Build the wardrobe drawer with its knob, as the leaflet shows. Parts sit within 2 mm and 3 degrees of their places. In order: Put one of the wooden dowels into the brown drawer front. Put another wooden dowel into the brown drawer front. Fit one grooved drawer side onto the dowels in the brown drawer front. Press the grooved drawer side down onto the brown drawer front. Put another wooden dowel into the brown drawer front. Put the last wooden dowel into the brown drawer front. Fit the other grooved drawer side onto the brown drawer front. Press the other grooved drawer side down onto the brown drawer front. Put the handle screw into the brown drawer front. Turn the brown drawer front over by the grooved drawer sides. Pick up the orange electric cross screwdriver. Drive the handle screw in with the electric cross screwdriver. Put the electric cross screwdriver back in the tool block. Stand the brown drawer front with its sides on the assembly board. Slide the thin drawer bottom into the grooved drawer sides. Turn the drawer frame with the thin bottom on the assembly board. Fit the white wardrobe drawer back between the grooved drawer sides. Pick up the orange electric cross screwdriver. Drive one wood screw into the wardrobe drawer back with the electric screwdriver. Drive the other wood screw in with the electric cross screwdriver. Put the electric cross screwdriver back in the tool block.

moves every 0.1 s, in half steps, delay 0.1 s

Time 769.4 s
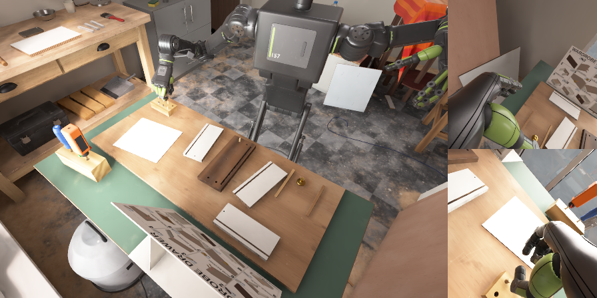C548 R443661476501600499471499404009t517530607i518565608m507544574r490540566l478539559e480648556 L616582386427568496477480595096t515512623i521394624m504394625r487393622l472396602e698575459

R480554518502504502500
R492542506
R498528500
R500514498
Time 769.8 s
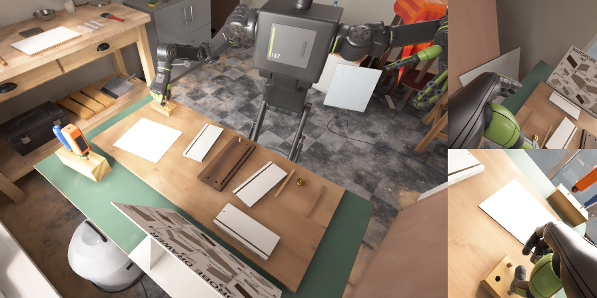C548 R439672480500600500468500405009t517530607i518565608m507544574r490540566l478539559e486651558 L616582386427568496477480595096t515512623i521394624m504394625r487393622l472396602e698575459

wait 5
R500500498
hold
hold
R500502498
R500508498
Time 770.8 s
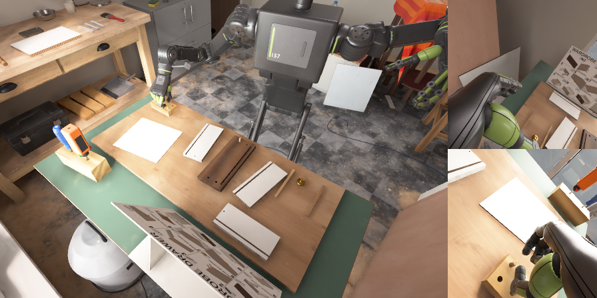C548 R439673480500600500468500405009t517530607i518565608m507544574r490540566l478539559e487652558 L616582386427568496477480595096t515512623i521394624m504394625r487393622l472396602e698575459

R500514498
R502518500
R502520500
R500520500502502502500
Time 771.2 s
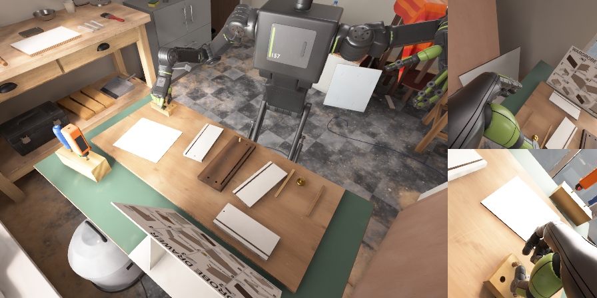C548 R440676479500600500468500405009t517530607i518565608m507544574r490540566l478539559e489653558 L616582386427568496477480595096t515512623i521394624m504394625r487393622l472396602e698575459

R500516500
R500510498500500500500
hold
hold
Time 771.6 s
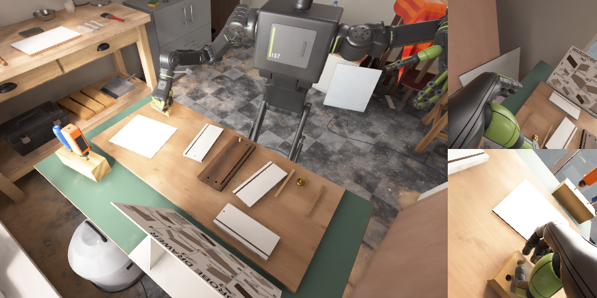C548 R440679479499600500467500406009t517530607i518565608m507544574r490540566l478539559e490653558 L616582386427568496477480595096t515512623i521394624m504394625r487393622l472396602e698575459

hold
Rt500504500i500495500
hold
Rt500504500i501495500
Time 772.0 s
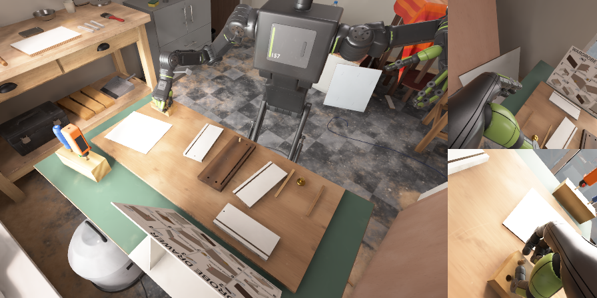C548 R440680479499600500467500406008t517531607i518564608m507544574r490540566l478539559e490653558 L616582386427568496477480595096t515512623i521394624m504394625r487393622l472396602e698575459

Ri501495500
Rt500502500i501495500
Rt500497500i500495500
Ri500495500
